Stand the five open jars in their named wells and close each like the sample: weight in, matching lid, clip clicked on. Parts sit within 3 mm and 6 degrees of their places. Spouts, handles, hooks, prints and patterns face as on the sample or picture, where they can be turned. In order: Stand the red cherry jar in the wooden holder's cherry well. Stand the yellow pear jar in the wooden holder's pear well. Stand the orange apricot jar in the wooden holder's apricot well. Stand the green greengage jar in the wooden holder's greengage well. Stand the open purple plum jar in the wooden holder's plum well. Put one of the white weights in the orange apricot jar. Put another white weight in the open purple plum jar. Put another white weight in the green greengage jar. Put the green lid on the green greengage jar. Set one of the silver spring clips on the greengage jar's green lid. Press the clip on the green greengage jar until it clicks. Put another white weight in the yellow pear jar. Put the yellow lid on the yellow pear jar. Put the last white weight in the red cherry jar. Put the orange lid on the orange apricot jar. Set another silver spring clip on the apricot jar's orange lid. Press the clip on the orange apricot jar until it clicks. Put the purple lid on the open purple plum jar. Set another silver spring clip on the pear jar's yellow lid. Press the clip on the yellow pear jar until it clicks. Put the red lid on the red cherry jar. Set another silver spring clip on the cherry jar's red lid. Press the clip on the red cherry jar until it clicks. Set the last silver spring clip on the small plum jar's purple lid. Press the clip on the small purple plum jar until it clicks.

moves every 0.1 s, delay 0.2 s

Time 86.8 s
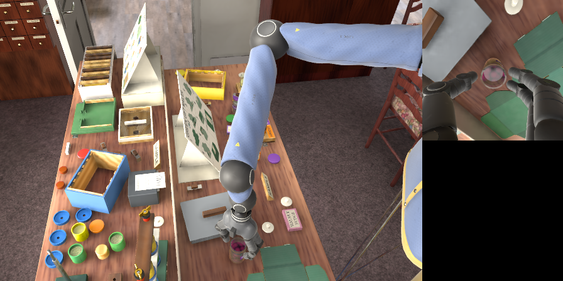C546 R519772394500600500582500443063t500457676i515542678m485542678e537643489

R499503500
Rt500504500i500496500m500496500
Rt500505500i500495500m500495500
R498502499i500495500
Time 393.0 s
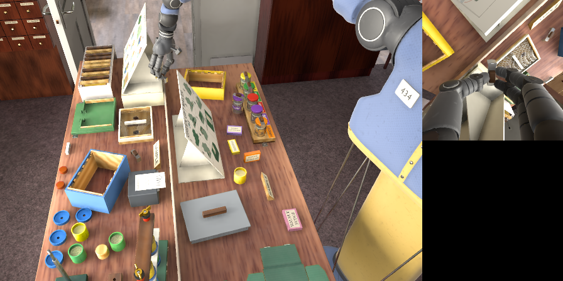C546 R448735591479598493436481425009t500483676i515514677m485514678e554591589

R550491515500514499500
R552500508500514499500
R553507503501514499500
R553511498501514499500
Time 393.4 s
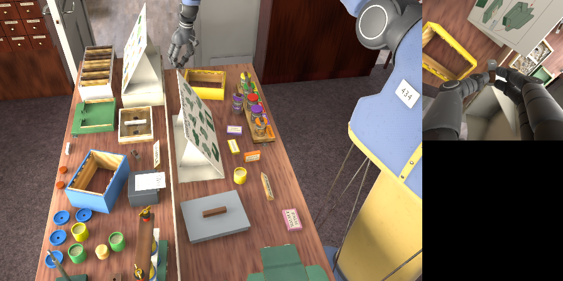C546 R470731598479598498422482440009t500483676i515514677m485514678e564573589

R552513494500514498500
R553513492500514498500
R553513491501514498500
R553513490501514498500
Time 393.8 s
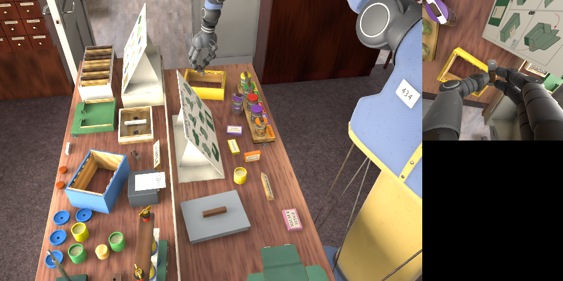C546 R493735597481598503411484458009t500483676i515514677m485514678e573565589

R553513490500514498500
R553513490500513499500
R552513490500511499500
R553513490500508498500
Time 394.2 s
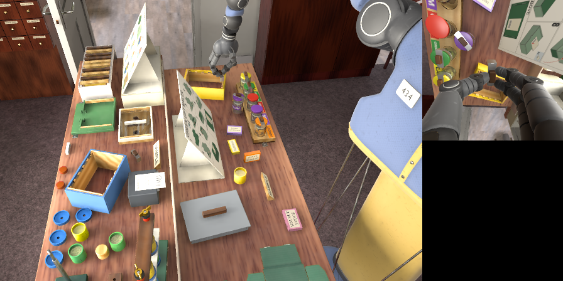C546 R516740593483598507404485476009t500483676i515514677m485514678e579560589

R552514490500506498500
R551515491500505499500
R543516492500503499500
R532518494
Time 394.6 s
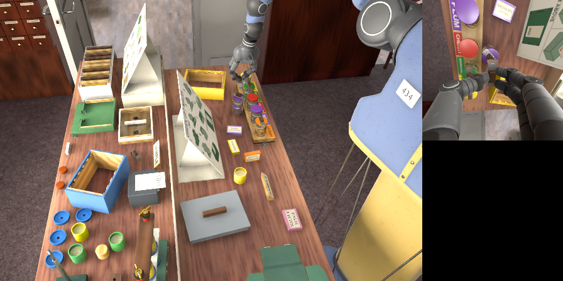C546 R539746589485598509402486486009t500483676i515514677m485514678e583558589

R519518495
R510514497
R503508497
R500504498
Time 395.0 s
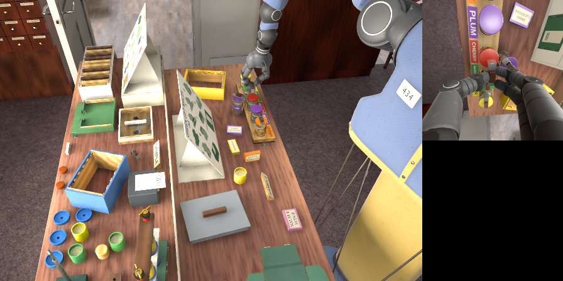C546 R549753588486599509402487487009t500483676i515514677m485514678e582562590

hold
R499501498
hold
hold
hold
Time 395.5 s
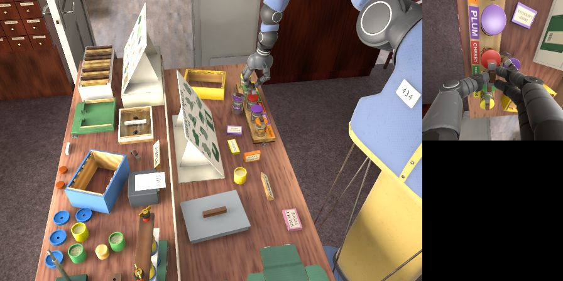C546 R549754588486599509402487487009t500483676i515514677m485514678e582562590

R499502495
R499504490500501500500
R499509486500502500500
R500513485
R500516490500501500500
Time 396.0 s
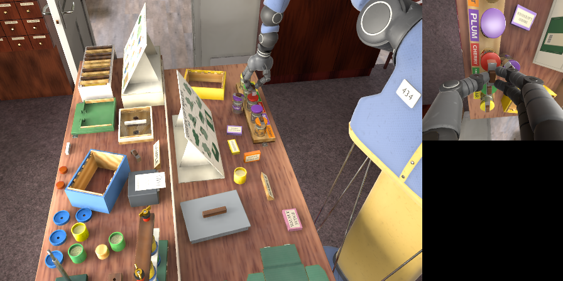C546 R549755585486599509402487488009t500483676i515514677m485514678e581564591

R499516495
R499512498
R499508498
hold
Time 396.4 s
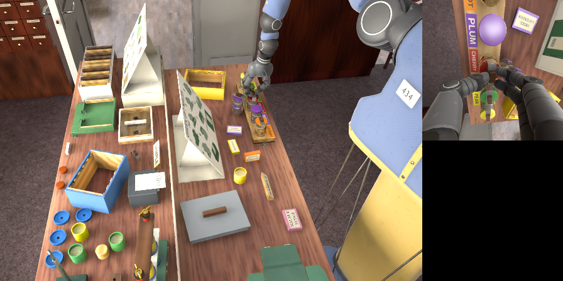C546 R549761582486599509401487489009t500483676i515514677m485514678e578570592

hold
hold
Rt500507497i500496498m500495498
Rt500499500i500499500m500499500
Rt500498500i500501500m500501500
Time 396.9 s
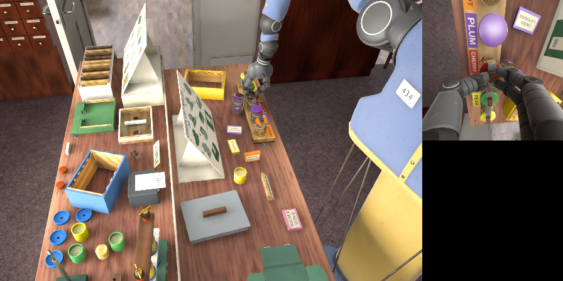C546 R549762582486599509401487489009t500483676i515514677m485514678e578571592

Rt500498500i500503500m500503500
Rt500497500i500504500m500504500
Ri500504500
Ri500504500m500504500
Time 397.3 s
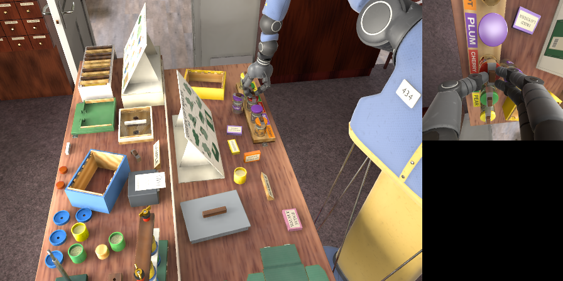C546 R549762582486599509401487489013t500480676i515516677m485516678e578571592

Rm500504500
Rt500499500
hold
Ri500501500
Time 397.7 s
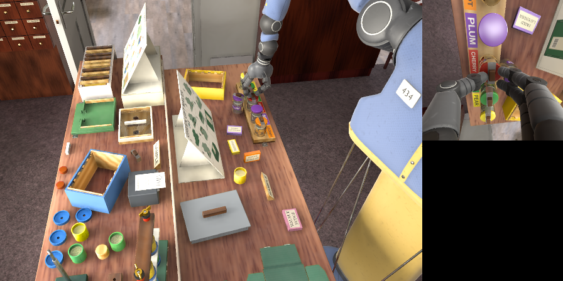C546 R549762582486599509401487489020t500478676i515520677m485521678e578571592

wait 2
R499497498
R499493498
R498491498499500497500
R495492498497500494500
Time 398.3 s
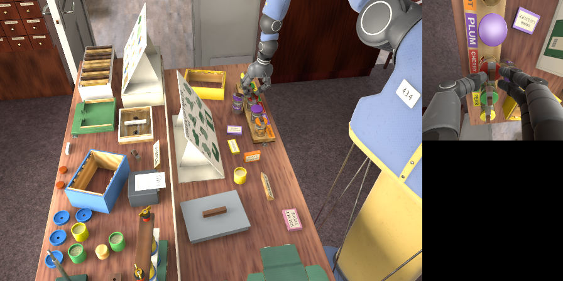C546 R549760583486599509401487489022t500477676i515521677m485522678e579569592

R489495498496500493500
R485499498496501493500
R485502498496500493500
R489504498496500494500
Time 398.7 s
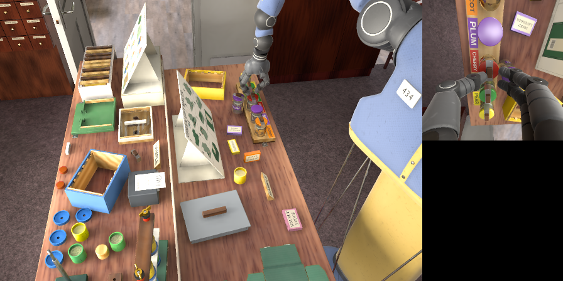C546 R546757582494600504401494490022t500477676i515521677m485522678e578568591

R494505498497500496500
R498506498
R500508499
R499509499
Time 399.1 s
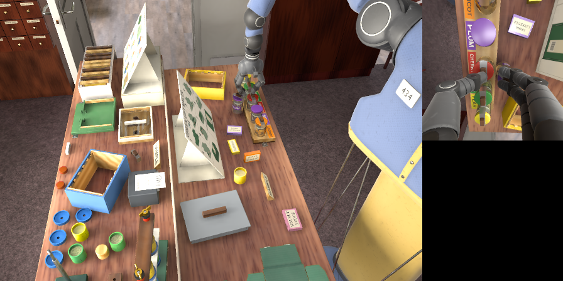C546 R544759582500600500401500490022t500477676i515521677m485522678e575570592

R498512498t500498501
R498514498t500498502i500500501
R497516498
Rt500496503
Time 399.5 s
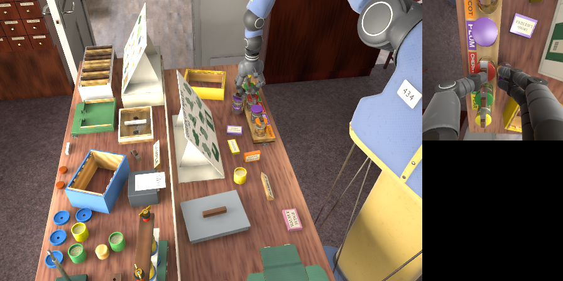C546 R544760582501600500401501490020t500479674i515522678m485522678e574572592

R496512498t500495504
R497506498
R497501498t500495504
R498497498t500495504
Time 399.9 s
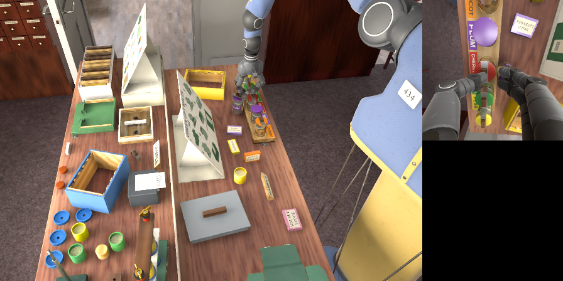C546 R544760582502600500401502490021t500478676i515522678m485522678e574572592

R499497497
R500498497
R500499497t500500499
Rt500503498
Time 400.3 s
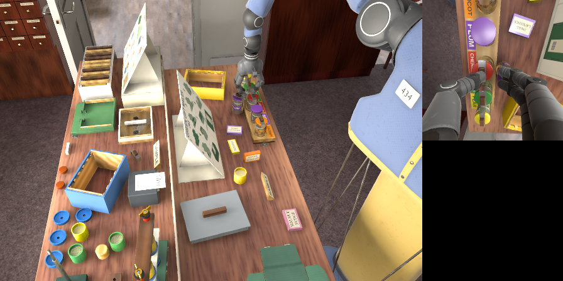C546 R543759582500600500401500490026t500473679i515522678m485522678e575570591

Rt500503498
hold
R499499498t500501499
R499493497
R497486490
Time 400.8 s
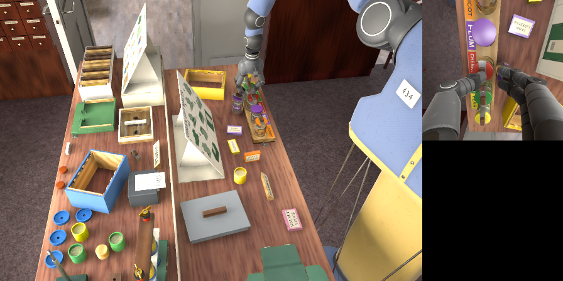C546 R544758582500600500401500490023t500476677i515522678m485522678e576569591

R494480479
R489480465
R486484454
R483489446500499499500
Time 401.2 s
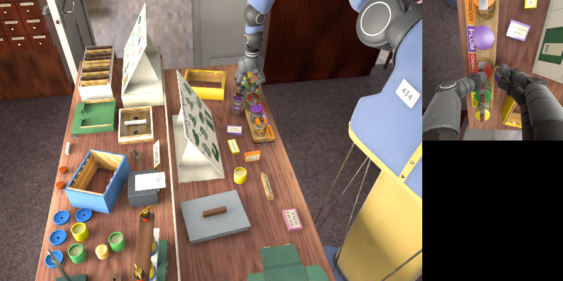C546 R542751577500600500401500490022t500477677i515522678m485522678e577564590

R482491444500498499500
R482491443500498500500
R484491444500497500500
R484491443500497500500
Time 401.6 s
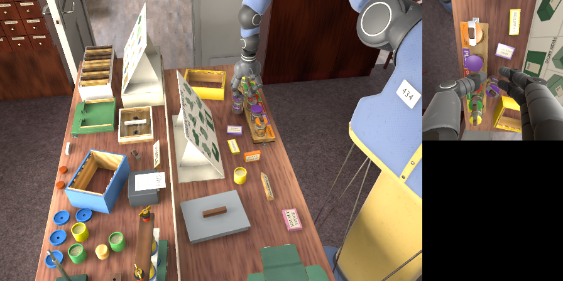C546 R535746555500600500401500488022t500477677i515522678m485522678e573569591

R483492443500496500500
R482492442500496500500
R483492442500496500500e493520504
R483492443500496500500
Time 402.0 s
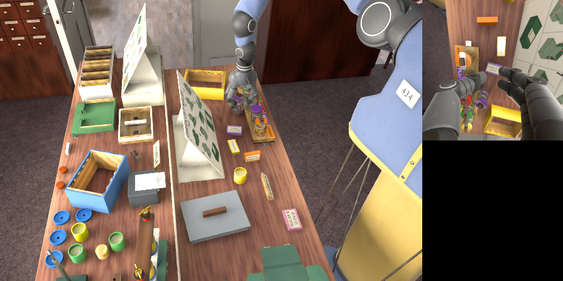C546 R528741532499600500401499483022t500477677i515522678m485522678e565581592

R483492443500495500500
R483492444500495500500
R484493447500496500500
R485494449500496500500
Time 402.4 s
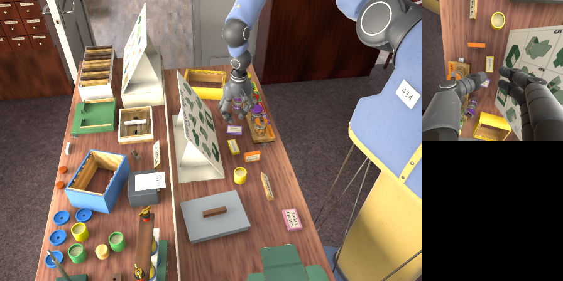C546 R522736509499600500403499478022t500477677i515522678m485522678e554604592

R485494451500496500500
R486494454500497500500
R489496464501498501500
R494499479e497496499
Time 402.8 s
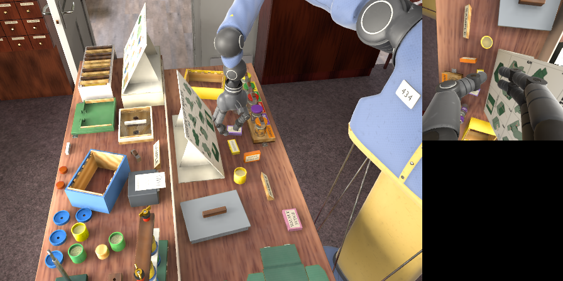C546 R515733489498600499404498472022t500477677i515522678m485522678e541631585

R497500491501499500500e504476505
R499500501e508470509
R499501499502499499500e508474509
R497501495e507478508
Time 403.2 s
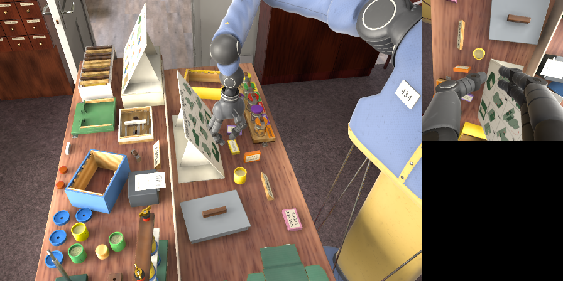C546 R512731480498600498404497471022t500477677i515522678m485522678e535635580

R496500493501499500500e508479509
R497500492e507480507
R497500492e508481508
R497500491e509483509
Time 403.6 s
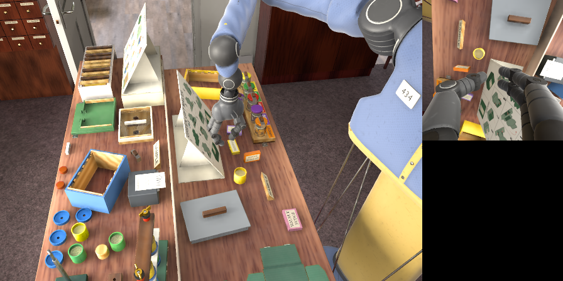C546 R512731478498600500405498470022t500477677i515522678m485522678e530633577

R497499490499499500500e510484508
R496499489e509484508
R496500490e509486508
R496500491e509488507
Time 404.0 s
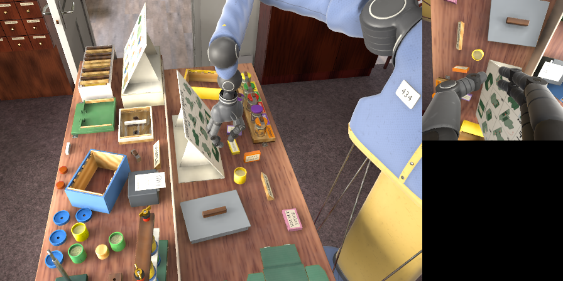C546 R511730475498600500405498469022t500477677i515522678m485522678e527631575

R496499490500499500500e508489507
R492498484e501486503
R488497478500498500500e494486497
R485497475500498500500e492488495
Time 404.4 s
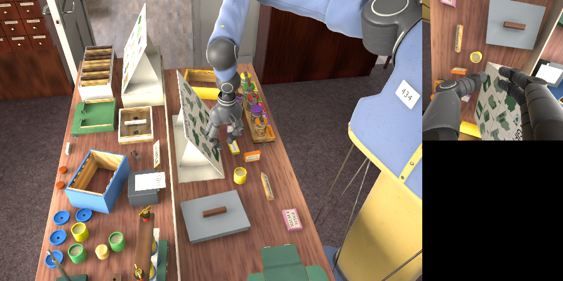C546 R509729471498600499405498468022t500477677i515522678m485522678e522630571

R485497475500498500500e492488494
R475494473500497500500e490488492
R462491472500496500500e488488489
R451491480500496500500e494488495
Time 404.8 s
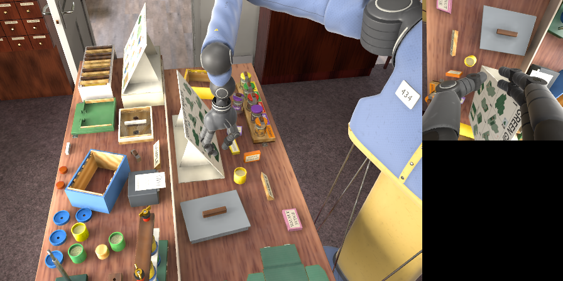C546 R503727462498600499406498465022t500477677i515522678m485522678e511627562

R445490494500496501500e504485506
R445490511500496501500
R449490522500496501500
R453495529500496501500e524484527
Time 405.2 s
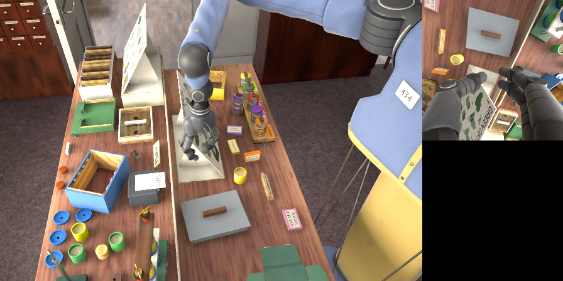C546 R482723457498600499409497459022t500477677i515522678m485522678e506623557

R454500533500496501500e524476528
R457511532500496501500e523476526
R459524532500496501500e522489523
R462532531500496501500e521500521
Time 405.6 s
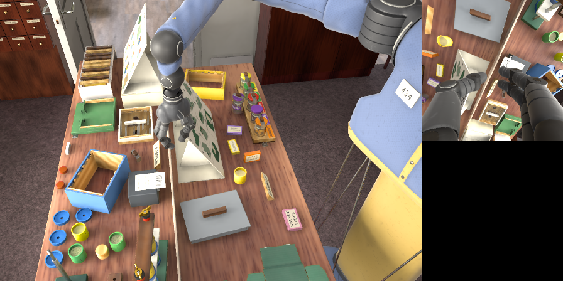C546 R463721469498600498411497454022t500477677i515522678m485522678e509616560

R466538530500496501500e518507519
R466539529500496502500
R467539529500496502500
R467539528500496501500
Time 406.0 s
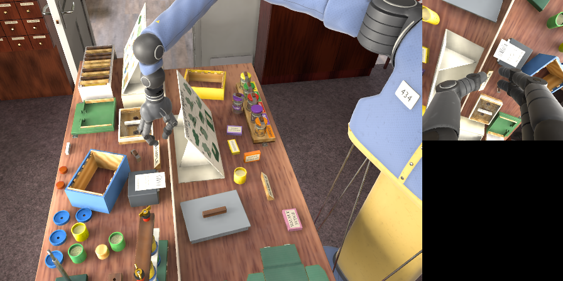C546 R448734483497600498414497449022t500477677i515522678m485522678e509618561

R466538528500497501500
R466539528500498501500
R466540529501498501500e504506504
R468539527
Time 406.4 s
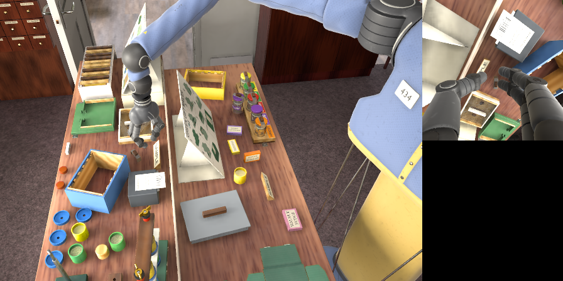C546 R433750495497600497417496445022t500477677i515522678m485522678e507624558

R469539525500499502500
R475537521
R482532515500500501500
R490523508
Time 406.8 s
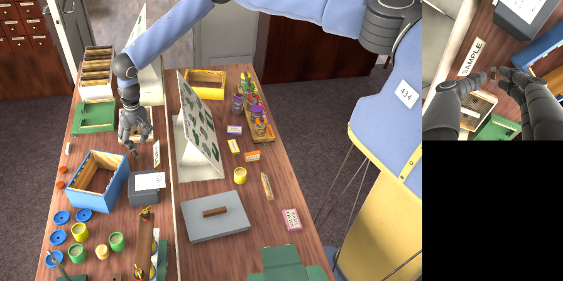C546 R420766507496600497418495443022t500477677i515522678m485522678e502630551

R495516503
R498509500
R499504499
hold
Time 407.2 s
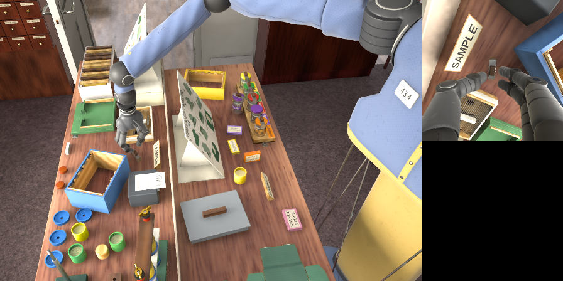C546 R417774511496600497418495443022t500477677i515522678m485522678e500633549

hold
hold
hold
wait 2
R499502500
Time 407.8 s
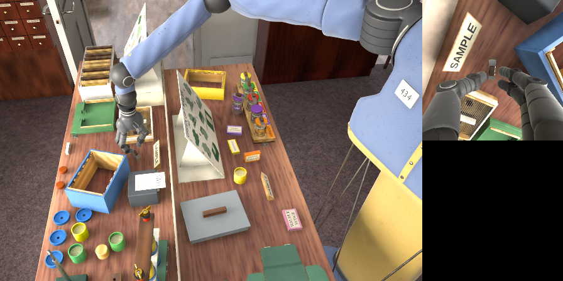C546 R417774511496600497418495443022t500477677i515522678m485522678e500633549

hold
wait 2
R499507499
R499512499
R499518499
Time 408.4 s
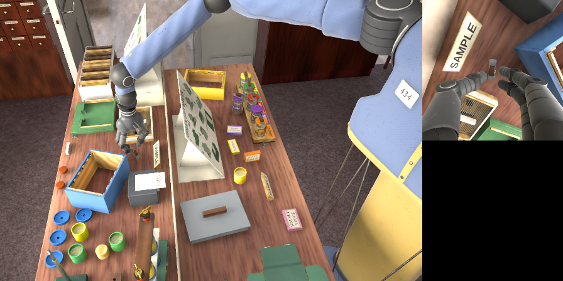C546 R417775511496600497418495443022t500477677i515522678m485522678e500634548

R499520499
R499517499
R499511499
hold
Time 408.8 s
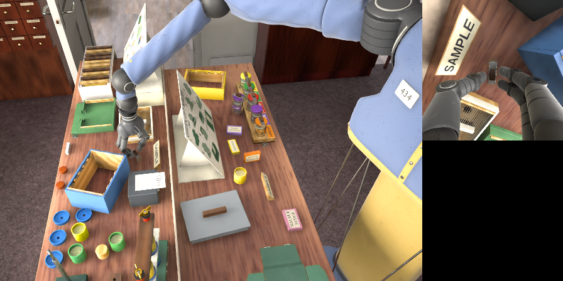C546 R417782511496600497418495443022t500477677i515522678m485522678e499637546

R499502499
Rt500504500i500495500m500496500
Rt500505500i500494500m500495500
Rt500505500i500494500
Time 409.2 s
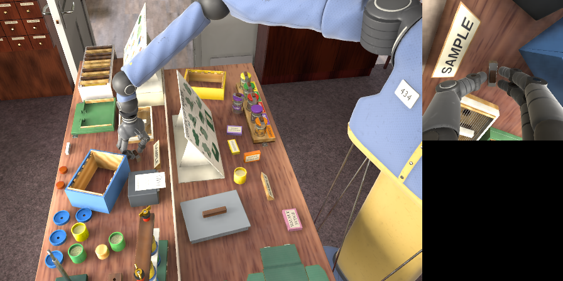C546 R417783511496600497418495443021t500477677i515521678m485521678e499638546

Rt500505500i500494500m500495500
Rt500505500i500494499m500495500
Rt500500499i500499499m500499500
Rt500505498i500495498m500497499
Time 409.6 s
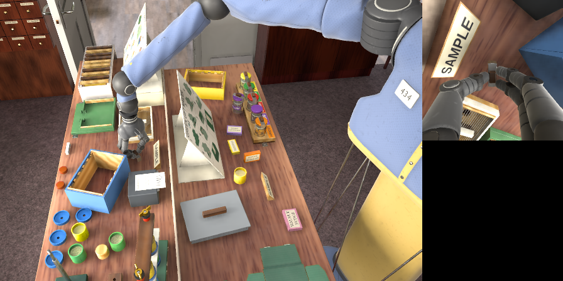C546 R417783511496600497418495443011t500482677i515515679m485516678e499638546

Rt500511495i500491496m500493496
Rt500516493i500488495m500489495
Rt500515494m500490496
hold
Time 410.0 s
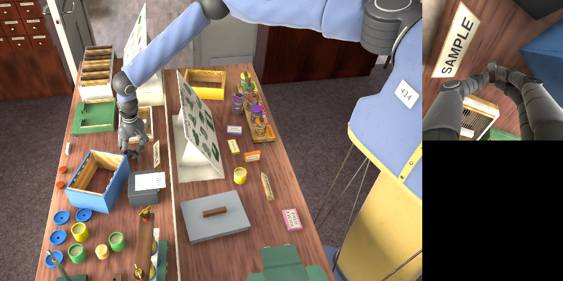C546 R417783511496600497418495443008t500483676i515514678m485515677e499638546

hold
R499496500
R499490500
R500479503
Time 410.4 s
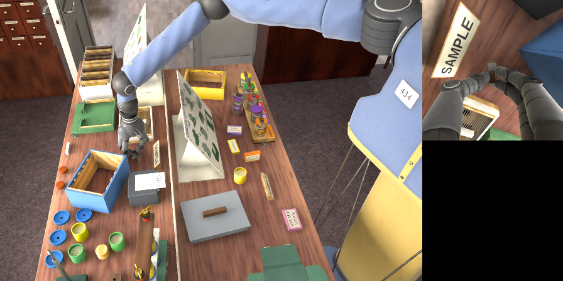C546 R417783511496600497418495443008t500484676i515514678m485515678e499638546

R503470509
R507466522
R510467534500501499500
R513471543500502499500
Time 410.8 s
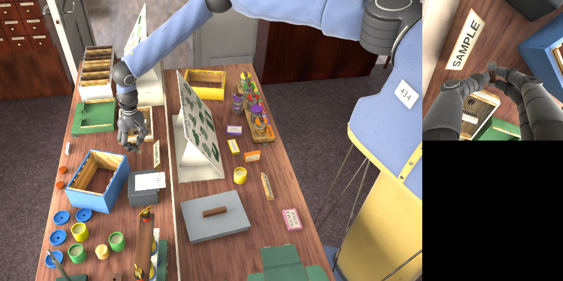C546 R418771516495600497418494443008t500484676i515514678m485515678e504632553

R514474546500502500500
R515476546500502499500
R514475546500503499500
R514475546501504499500
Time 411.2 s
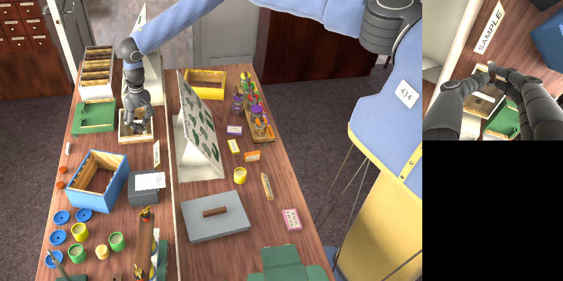C546 R425759535495600497417494445008t500484676i515514678m485515678e516626567

R515476546501505500500
R515476546500505500500
R515475548500505499500
R515476548501505499500
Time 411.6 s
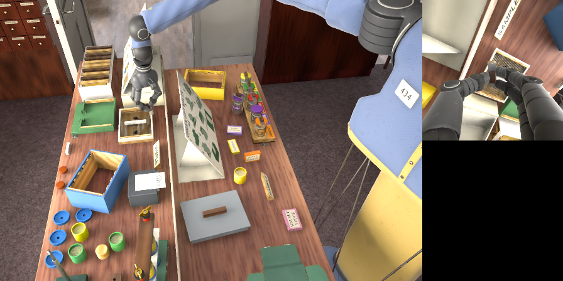C546 R432748554495600497413494451008t500484676i515514678m485515678e529622578

R515477547501505499500
R517482547500505499500
R519487548500505500500
R524495547501505500500
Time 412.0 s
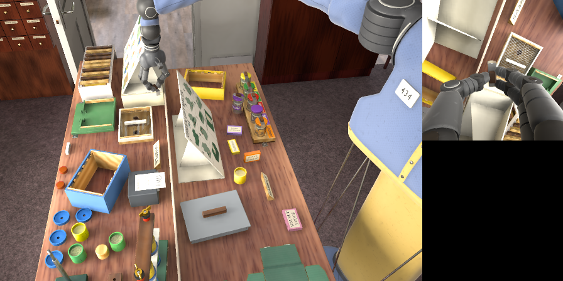C546 R439738575495600498410495457008t500484676i515514678m485515678e541619585

R529502546501505500500e548499524
R536505540500504500500e553501525
R542506533500505499500e558500524
R548506522500505500500e564499525
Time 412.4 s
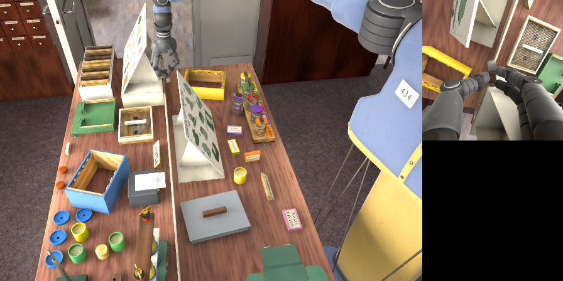C546 R452737595495600498407494463008t500484676i515514678m485515678e555619592

R553507512501505500500
R555506502501505500500
R553505492500504499500
R552506485500504499500e565500514
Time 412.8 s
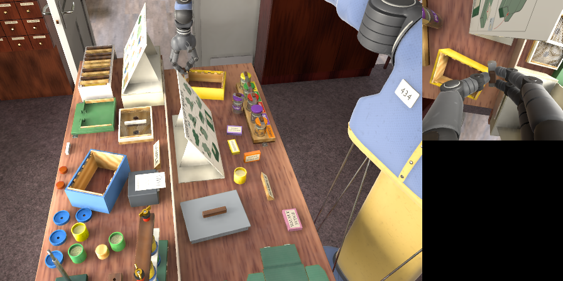C546 R474740601494600499405494471008t500484676i515514678m485515678e576618600

R551506481499505499500e566503512
R551507477499505500500
R550506476499505500500
R550506475500505499500
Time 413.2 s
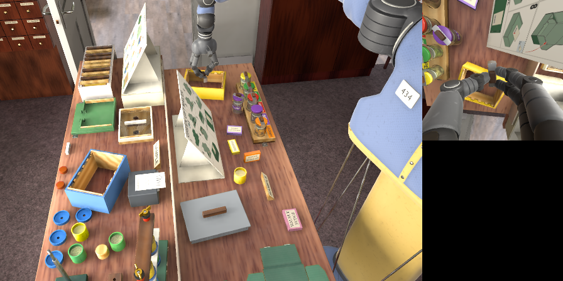C546 R496742594494600500403494477008t500484676i515514678m485515678e596618603

R549506475500504499500
R549506475499504499500
R551507475499504499500
R550507475499503499500
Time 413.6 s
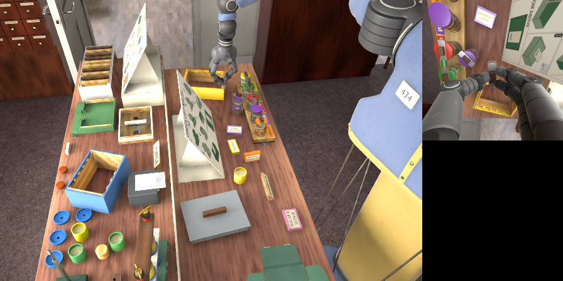C546 R518744583494600500402495484008t500484676i515514678m485515678e613616604

R549506475499502500500
R548507476499502500500
R546509476e570512491
R536513480
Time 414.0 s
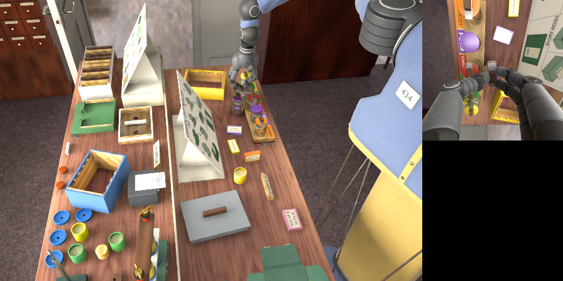C546 R539747573494600500401494488008t500484676i515514678m485515678e629612603

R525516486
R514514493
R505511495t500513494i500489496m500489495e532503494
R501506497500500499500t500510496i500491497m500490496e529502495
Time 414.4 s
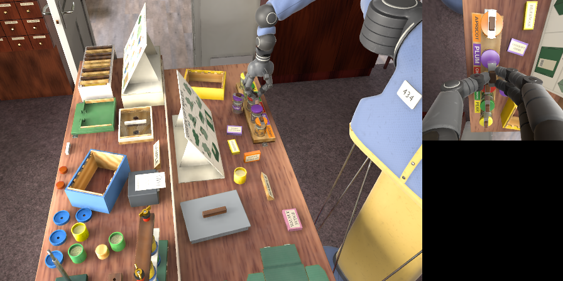C546 R551752567494600500401494488007t500484676i515513678m485515678e639617601

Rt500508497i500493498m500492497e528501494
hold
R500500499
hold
